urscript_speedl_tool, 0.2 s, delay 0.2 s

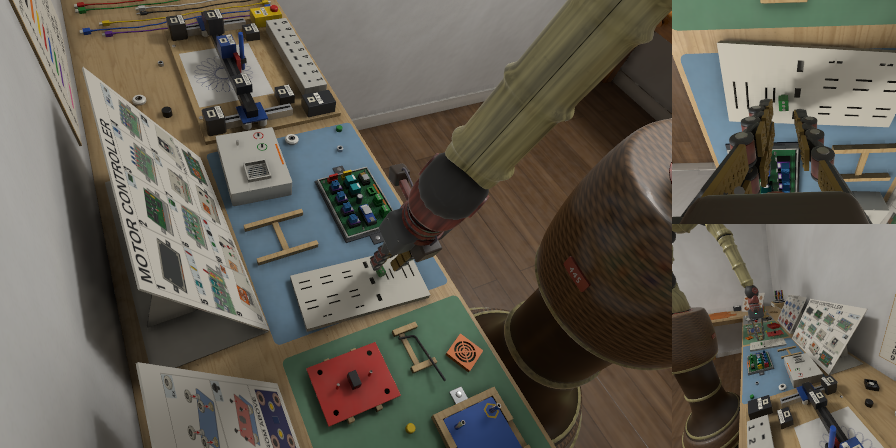R 157 682 420, -10 97 21, -91 0 -41, 22. Base. Camera 755, 8 81 58, 99 -10 0

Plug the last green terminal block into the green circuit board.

speedl(in_tool([-0.001, -0.002, 0.030, -0.01, 0.39, 0.00]), a=5)
rq_move(212)
set_base([0.000, 0.000, 0.00])
